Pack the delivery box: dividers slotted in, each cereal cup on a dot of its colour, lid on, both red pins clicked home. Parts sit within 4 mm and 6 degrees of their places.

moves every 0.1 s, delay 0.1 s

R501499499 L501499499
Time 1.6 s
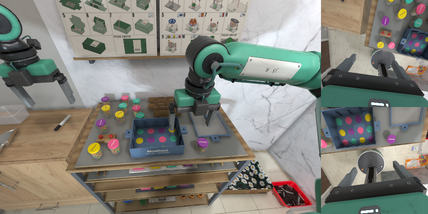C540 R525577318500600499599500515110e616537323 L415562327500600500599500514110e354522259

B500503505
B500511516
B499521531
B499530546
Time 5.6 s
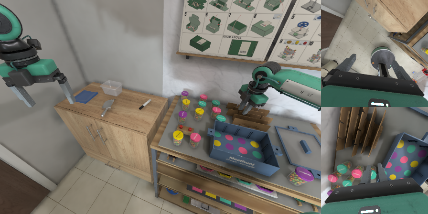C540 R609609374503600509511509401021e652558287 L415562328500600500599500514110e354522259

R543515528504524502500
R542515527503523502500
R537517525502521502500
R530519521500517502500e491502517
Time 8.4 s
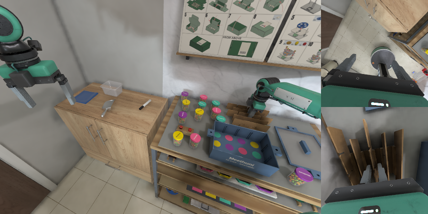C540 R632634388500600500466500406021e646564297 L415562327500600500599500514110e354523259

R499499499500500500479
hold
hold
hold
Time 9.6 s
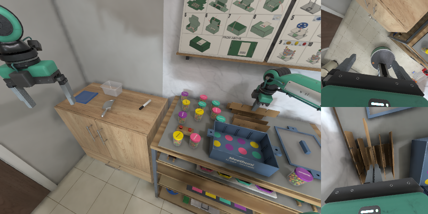C540 R629615384504599511465511407002e652560287 L415562328500600500599500514110e354523259

R468496456498505502500
R467497453497505502500
R466497453497505502500
R466498453497505502500
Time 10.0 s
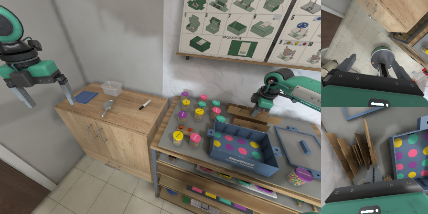C540 R616613366503600508458508409002e656560277 L415562328500600500599500514110e354523259

R466499453497505502500
R466498453496504502500
R466497454496504502500
R466497454497505502500
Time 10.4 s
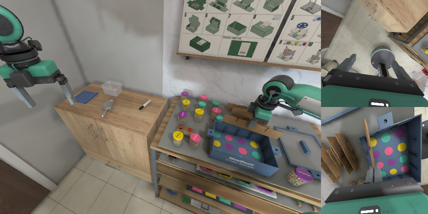C540 R602612346502600503452504412002e659560270 L415562328500600500599500514110e354523259

R471501461497504501500
R481506473498503501500
R490507485
R496504494
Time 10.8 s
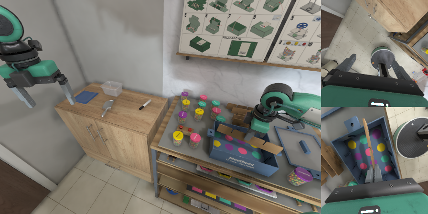C540 R592614331500600501447501415002e660560267 L415562328500600500599500514110e354523259

R498500498499500500500
R499499499
hold
hold
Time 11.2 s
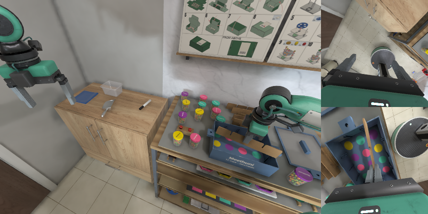C540 R591614331500600500447500415002e659560268 L415562328500600500599500514110e354523259

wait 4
R501500499
hold
hold
hold
R500505498
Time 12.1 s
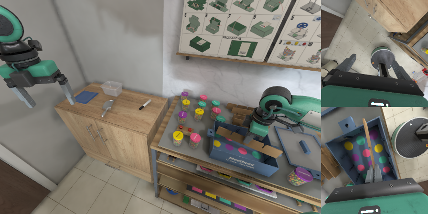C540 R592615331500600500447500415002e659560268 L415562328500600500599500514110e354523259

R500511497
R500510497501495500500
R500504498501489500500
R500501499500486500500
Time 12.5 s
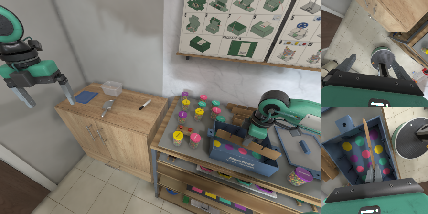C540 R592618330500600500452500412002e660561267 L415562328500600500599500514110e354523259

R500502499500487500500
R500506499500492500500
R500510499
R500515499
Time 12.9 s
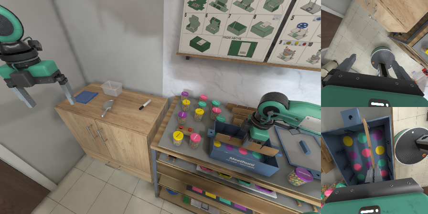C540 R592620330500600500466500406002e660561267 L415562328500600500599500514110e354523259

R500520499
R500524499
R500524499
R500518499
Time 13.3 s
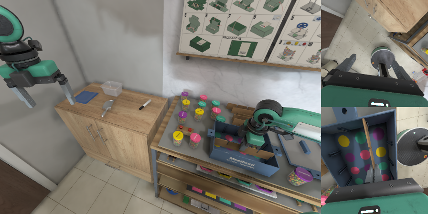C540 R592630330500600500466500406002e659562268 L415562328500600500599500514110e354523259

R500511499
R500505499
hold
hold
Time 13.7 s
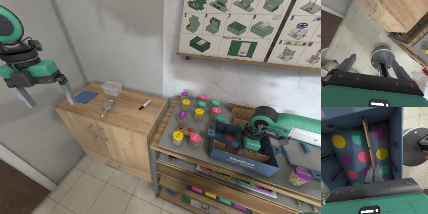C540 R592634330500600500466500406002e659563269 L415562328500600500599500514110e354523259

hold
R500499499
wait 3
R500499499500500500519
hold
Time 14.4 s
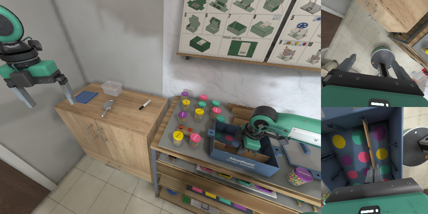C540 R592634330500600500466500406006e659563268 L415562328500600500599500514110e354523259

R500500499
hold
R499496499
R499488499
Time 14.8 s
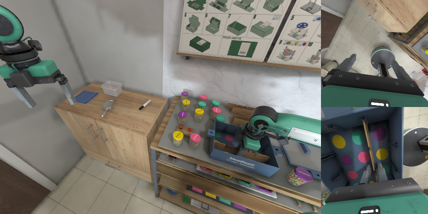C540 R592634330500600500466500406021e659563268 L415562328500600500599500514110e354523259

R499477499
R500464500
R503460505501500500500
R510470515503500499500
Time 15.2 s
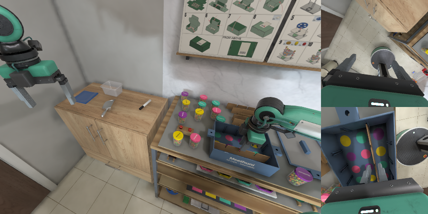C540 R592620331500600501466501406021e660561267 L415562328500600500599500514110e354523259

R518484527504500498500
R524495538505500498500
R528500543507500497500
R529501544507500497500
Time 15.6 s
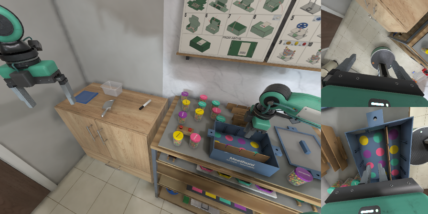C540 R602617347503600508466509406021e659561270 L415563328500600500599500514110e354523259

R528501544507500497500
R529501544508500497500
R529501545508499497500
R529500545508499497500e494500518
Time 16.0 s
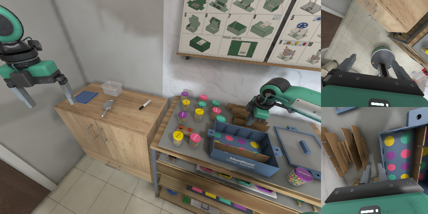C540 R615618367506598518467519408021e657563276 L415562328500600500599500514110e354523259

R528500544508500497500e493499519
R529500544508500497500
R529500544508500497500
R529500545508500496500
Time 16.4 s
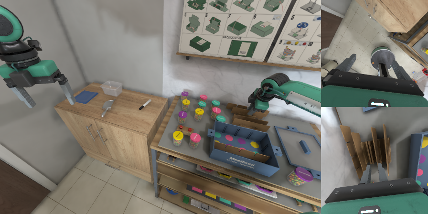C540 R627618387510595529468530410021e653563283 L415562328500600500599500514110e354523259

R527501543507500497500
R523505538504500498500
R518509529501500499500
R510512516498500500500
